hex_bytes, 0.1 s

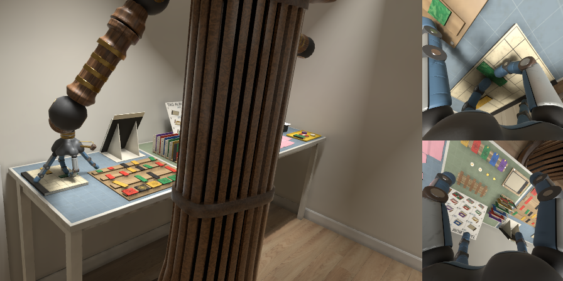R 75 223 1825, 0 100 0, -83 0 -56, 195, tips 0 -110 179, 109 0 179, 0 109 179, -109 0 179. L -575 649 1349, 0 100 0, 74 0 -67, 18, tips 0 18 163, 137 0 165, 0 -19 163, -136 0 166. Base. Camera 1470, 3 29 96, 99 -11 0

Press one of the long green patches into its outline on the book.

8008008008008008000008008008008008008008008008008008008008017FF80E800800800EC78008008007E080082080080080081F800822800800800
